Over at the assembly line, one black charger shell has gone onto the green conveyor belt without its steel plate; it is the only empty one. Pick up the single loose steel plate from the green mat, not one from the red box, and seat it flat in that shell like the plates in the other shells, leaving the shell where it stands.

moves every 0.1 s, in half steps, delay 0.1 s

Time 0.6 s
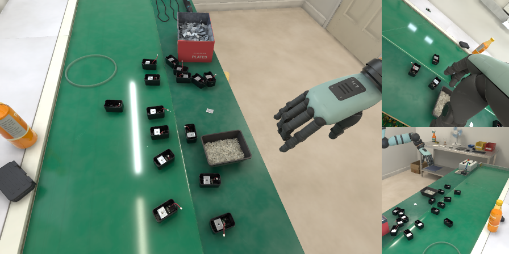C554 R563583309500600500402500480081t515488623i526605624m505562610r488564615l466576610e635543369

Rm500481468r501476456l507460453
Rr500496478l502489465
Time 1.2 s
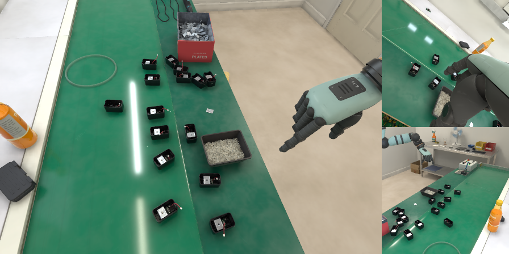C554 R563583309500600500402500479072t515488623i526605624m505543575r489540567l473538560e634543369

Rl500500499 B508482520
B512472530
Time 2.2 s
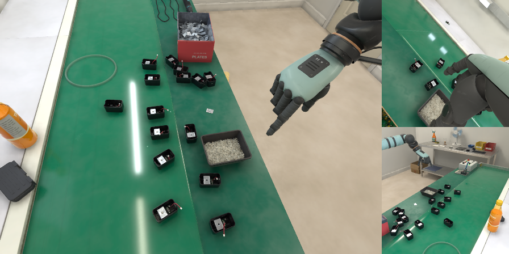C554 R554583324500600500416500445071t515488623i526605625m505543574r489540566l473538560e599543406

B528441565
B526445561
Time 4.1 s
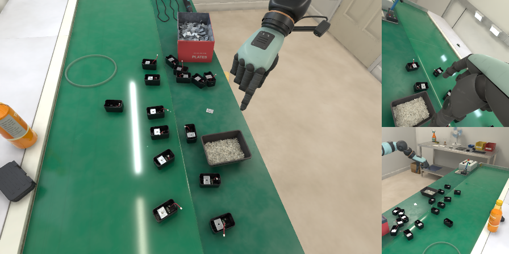C554 R536586344492598483440482422057t515497624i525594626m505543574r489540566l473538560e553539456

R476532560481492506500t500504499i499490500
R480534550489494505500t500501498i499489500
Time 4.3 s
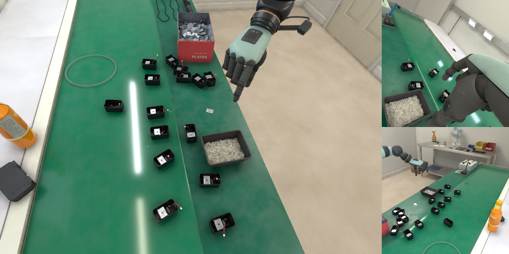C554 R533589352490596475443474422046t515504626i524588626m505543574r489540566l473538560e556534468

R480532541493494503500t500504499i499489500
R485528537494494502500t500508500i499489500
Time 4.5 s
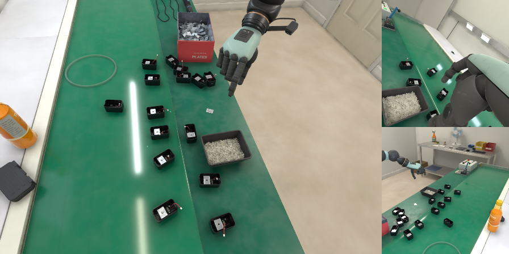C554 R531593356488595472446470421043t515504625i524581626m505543574r489540566l473538560e563532473

R490524528498496501500t500510500i500495500
R489522520t500510500i500496500
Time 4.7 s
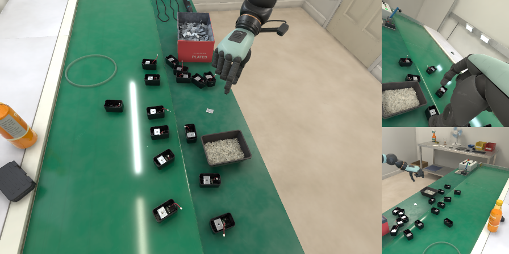C554 R530596360488595470448469421035t515509625i523574626m505543574r489540566l473538560e571531473

R488522518501496502500t500509500
R490524522503496501500t500500499i500495499
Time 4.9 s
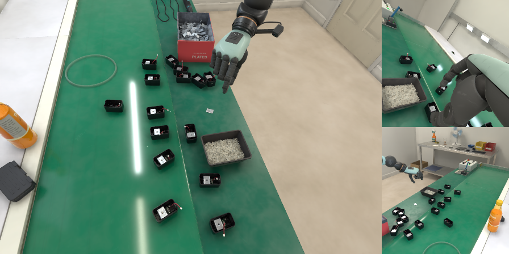C554 R528598362488595471448469420028t515515625i523573626m505543574r489540566l473538560e579531471

R491522519502496499500t500498500i500499500
R489528520504496498500t500501500i500501500
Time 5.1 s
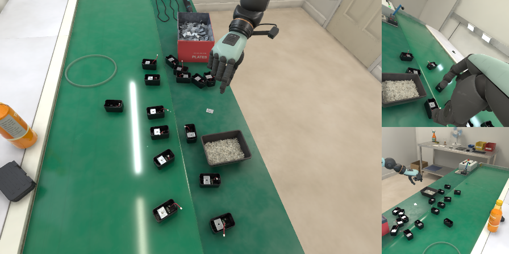C554 R527601365489595471450470419025t515517624i523571625m505543574r489540566l473538560e589530465

R489532520506496498500t500503500i500499500
R487534521508496499500t500514498i499488497m500500498r500501498l500500498
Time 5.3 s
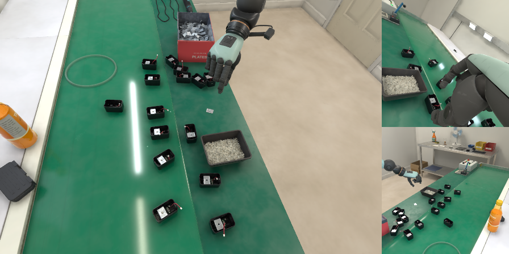C554 R526604367489596473451471418026t515516624i523572626m505543574r489540566l473538560e596531456

R489534520508496499500t500501500i500501500m500500501r500501500l500500501
R487546525514494496500t500501501m500500501l500500501
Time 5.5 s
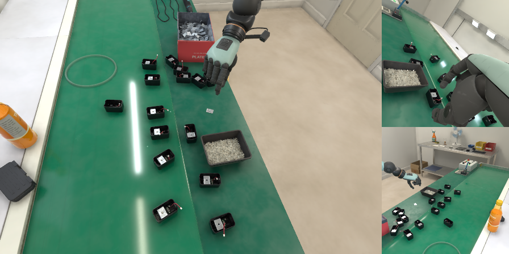C554 R525608369490596475452474416016t515523624i522565624m505544573r489540565l473538559e599532449

R483562527521494493500t500497501m500500501r500500501l500500501
R480564524523494492500
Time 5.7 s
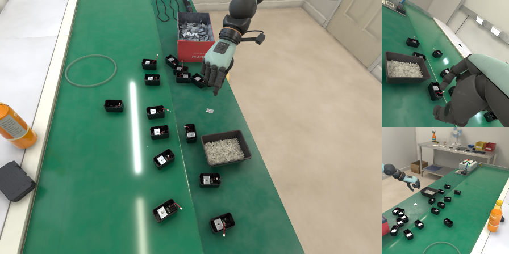C554 R524614372492598481453480414021t515521625i523571625m505543575r489541566l473538560e597534444

R487560521522494491500r500499500
R493550514520496491500
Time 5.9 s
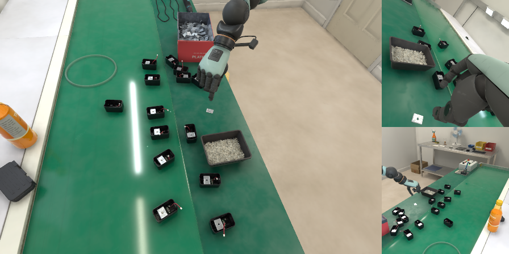C554 R522621375496599489455488411022t515521625i523572625m505543574r489541566l473538560e593536442

R492536508519498494500
R497520503
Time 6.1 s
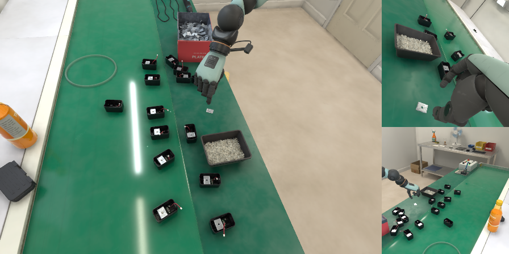C554 R521626377499600497456496410022t515521624i523572625m505543574r489540566l473538560e589537443

R500506500504500498500
hold
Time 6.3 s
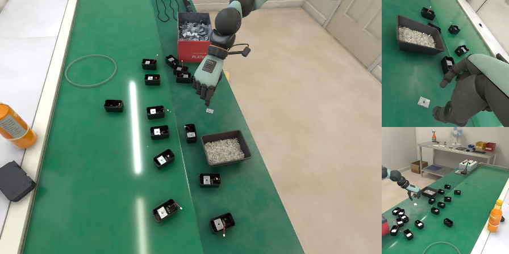C554 R521628377500600500456500410022t515521624i523572625m505543574r489540566l473538560e588537443

hold
R502510499t500501500i500499500
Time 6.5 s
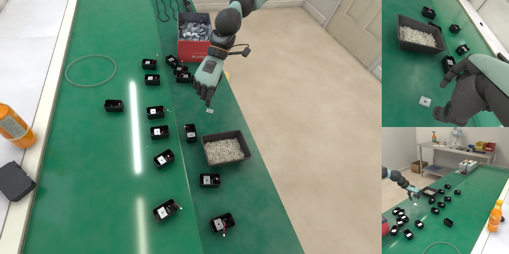C554 R521628377500600500456500410022t515521624i523572625m505543574r489540566l473538560e588537443

R506520499t500505500i500496500
R508524499t500508500i499493500
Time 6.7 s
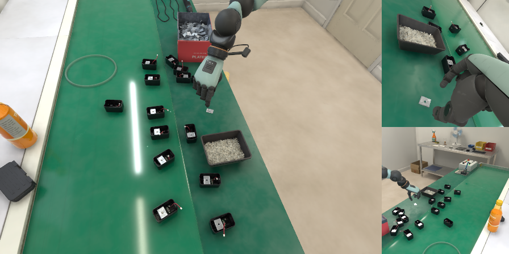C554 R521629377500600500456500410021t515521624i523572625m505543574r489540566l473538560e587538444

R508526499t500511500i499490500
R506528498t500510500i499489500
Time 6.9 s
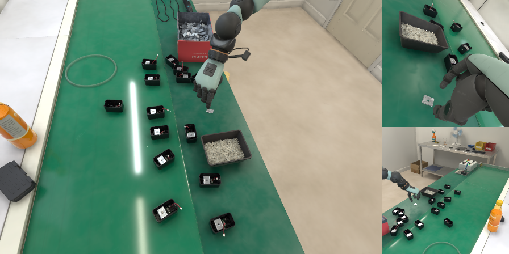C554 R522632377500600500456500410014t515527624i522567626m505543574r489540566l473538560e586538444

R506528498t500506498i499494498m500500499r500500499l500500499
R501522497t500499500i500499500m500500499r500501500l500500499
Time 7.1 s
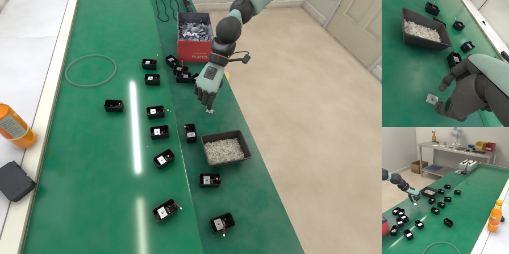C554 R523635376500600500456500410004t515533625i522561626m505543574r489540566l473538560e584538444

R499516498t500501500i500499500m500500501l500500501
R497508499t500505499i499494499m500500499r500500499l500500499
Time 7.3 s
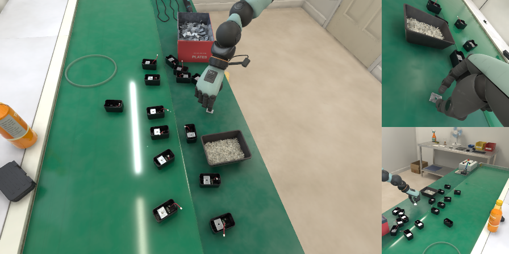C554 R523638376500600500456500410004t515533624i522560625m505544574r489540566l473538559e583539444

Rt502517494i499483493m500500497r500500497l500500498
R500500500t500500501i500500501m500500501r500499500l500501500
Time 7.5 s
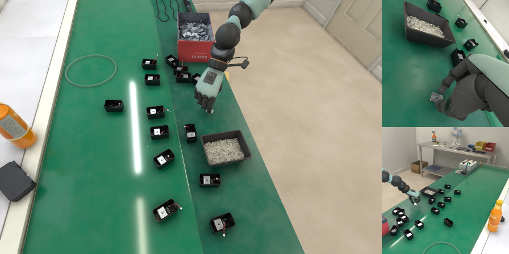C554 R523638376500600500456500410000t515536623i521556624m505544574r489540565l473538559e583539443

Rt500502500i500499500m500500501r500500501l500500501
Rt499493503i500507503m500500502r500500502
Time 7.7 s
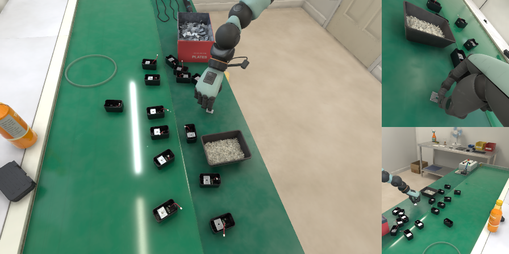C554 R523638376500600500456500410000t515539623i521554624m505543573r489540565l473538558e583539443

R499502498t499497501i500503501
R498504496499498503500
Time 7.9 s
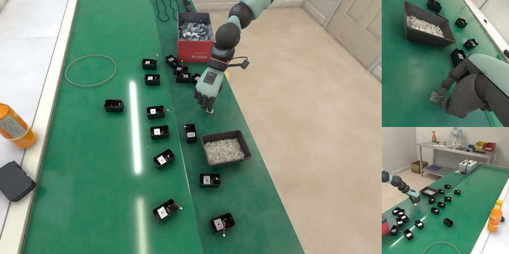C554 R523638376500600500456500410000t515537624i521556625m505543574r489540566l473538559e582539443

R497506497t500499500
R497508499500500500500
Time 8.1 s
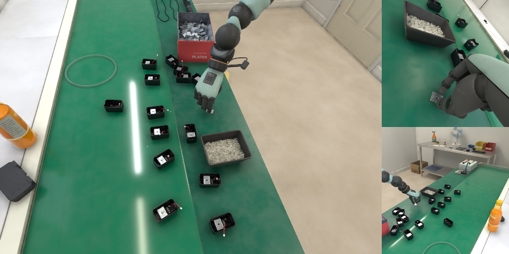C554 R523639376499600500457499410000t515535624i521557625m505543574r489540566l473538559e582539443

R497506497
R497506497
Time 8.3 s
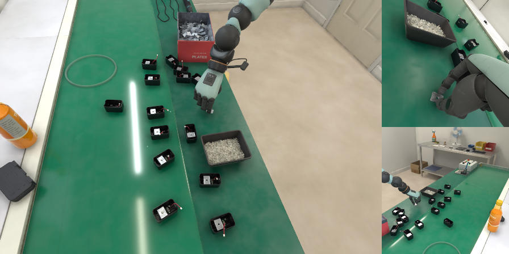C554 R522640376499600500457500410000t515535624i521557625m505543574r489540566l473538559e581539443

R497508497
R501500502
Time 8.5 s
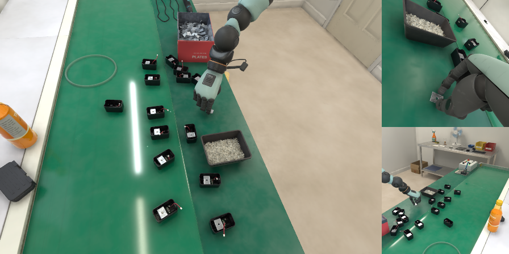C554 R522640375499600500457500410002t515534625i521557625m505543574r489540566l473538559e581539443

hold
Rt500502500
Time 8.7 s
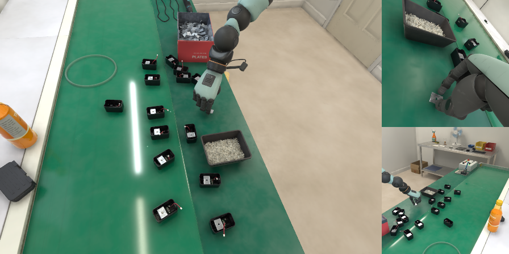C554 R522640375500600500457500410001t515534624i521557625m505543574r489540566l473538559e581539443

Rt500501500
hold
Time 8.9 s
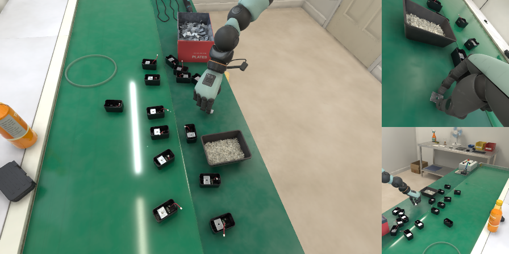C554 R522640375499600500457500410000t515535625i521557625m505543574r489540566l473538559e581539443

hold
Rt500504500i500498500
R502502499t500506500i500495500
hold
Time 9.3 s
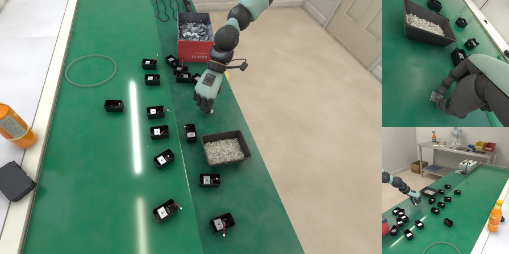C554 R522640375499600500457500410000t515536625i521557626m505543574r489540566l473538559e581539443

Rt500507499i499495500
Rt501505499i500497499
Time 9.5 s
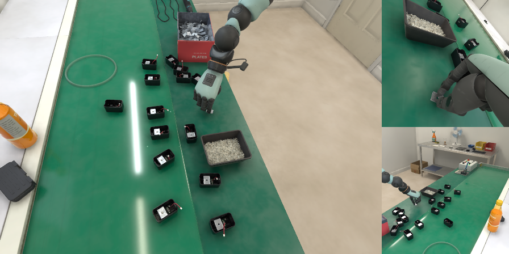C554 R522640375499600500457500410000t515539625i521553626m505543574r489540566l473538559e581539443

Rt501509497i499493497m500500498r500500499l500500499
Rt501512495i499490495m500500497r500500497l500500497
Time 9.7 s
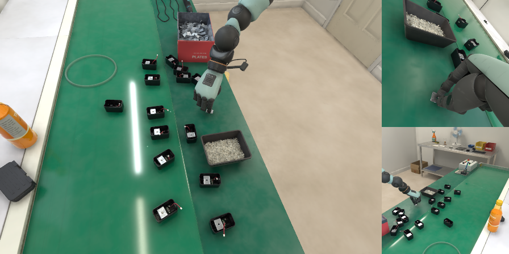C554 R522640375499600500457500410000t515540625i521553626m505543574r489540566l473538559e581539443

Rt502513495i499489495m500500497
Rm500500497r500500497
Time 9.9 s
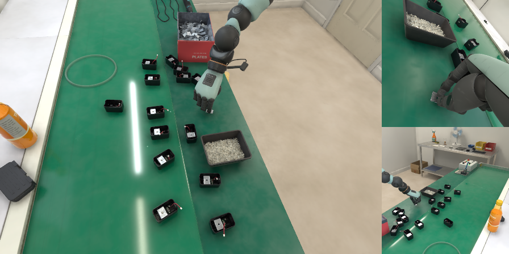C554 R522640375499600500457499410000t514540625i521553625m505544572r489540564l473538558e581539443

Rm500500497r500500497l500500498
Rm500500497l500500498
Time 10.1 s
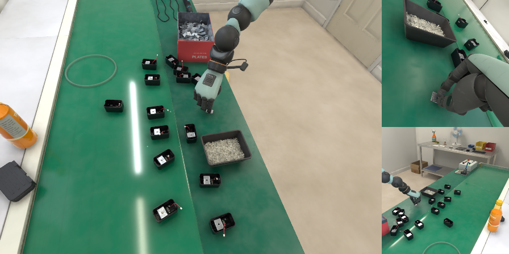C554 R522640375499600500457499410000t514540624i521553625m505544570r489540562l473538556e581539443

Rm500500497r500500497l500500498
Rm500500497r500501497l500501498
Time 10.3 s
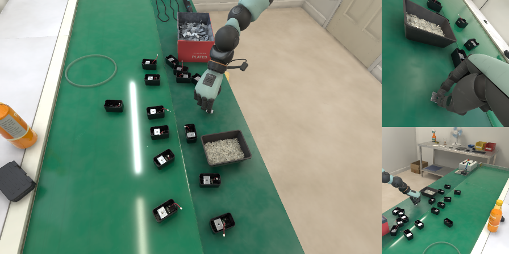C554 R522640375499600500457499410000t514540624i521553625m505544568r489540560l473538555e581539443

hold
Rm500500497r500501497l500501498
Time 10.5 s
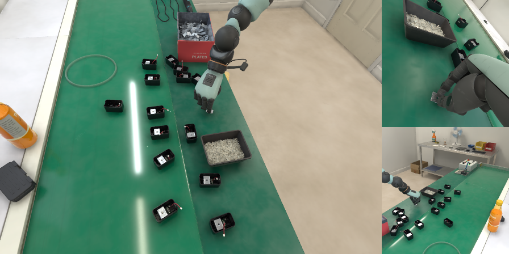C554 R522640375499600500457499410000t514540624i521553625m505544566r488541558l473538554e581539443

R498496501
R498480501
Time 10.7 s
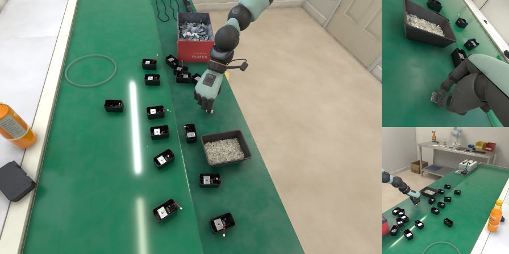C554 R522639375499600500457500410000t514540624i521553625m505544564r488541557l473539553e581539443

R496458500496502502500m500501498r500501499l500501498
R487440501488506507500
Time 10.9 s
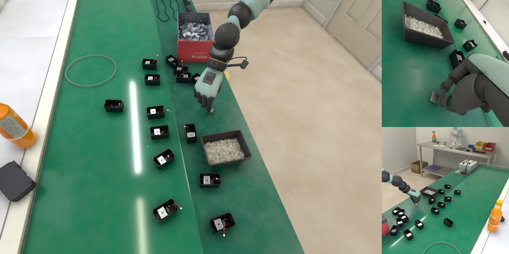C554 R522635375499600499456498410000t514540624i521553625m505544564r488542556l473539552e584538444

R480434504478512516500
R476442504470516521500
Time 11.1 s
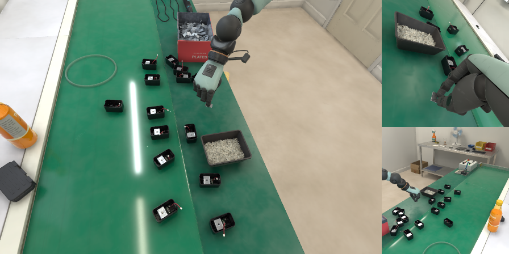C554 R519627375493599491453489413000t514540624i521553625m505545563r488542556l472540551e590537443

R474452505466516523500
R468460503467516525500
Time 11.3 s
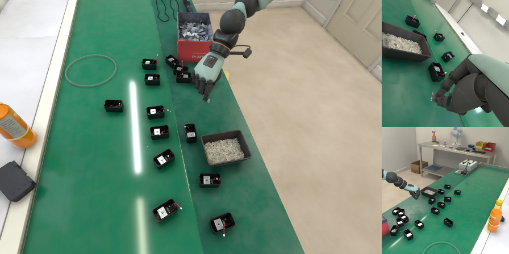C554 R516622376484597480449474418000t514540624i521553625m505545563r488542556l472540551e596535438

R466466502469516524500
R461470501469518524500
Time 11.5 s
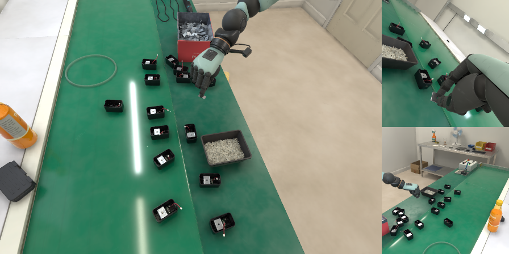C554 R512618375473592470448460425000t514540624i521553625m505545563r488542556l472540551e597535430

R451470501465520526500
R442472503462524527500
